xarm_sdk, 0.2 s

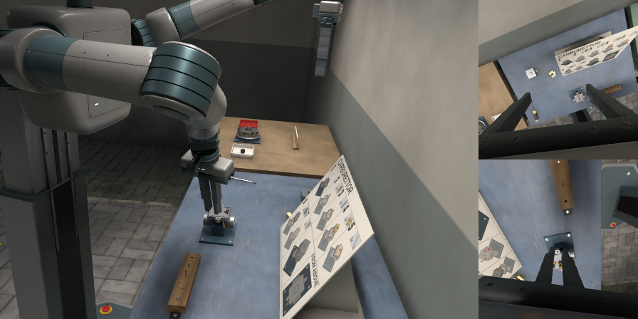R 425 11 126, 4 29 -96, -99 16 1, 17. L 651 207 501, 0 0 -100, 0 -100 0, 128. Base. Camera 743 -910 660, -25 90 -37, 96 29 6
right.set_servo_cartesian([425.0, 10.8, 126.1, 179.6, 16.8, -99.4])
right.set_gripper_position(112)
left.set_servo_cartesian([651.2, 206.7, 501.0, 180.0, 0.2, 0.0])
left.set_gripper_position(850)
base.move(0.0, 0.0, 0.0)

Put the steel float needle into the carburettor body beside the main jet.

right.set_servo_cartesian([423.7, -8.7, 121.7, 179.7, 21.7, -80.5])
left.set_servo_cartesian([651.2, 206.5, 501.0, 180.0, 0.1, 0.0])
base.move(0.0, 0.1, 0.0)
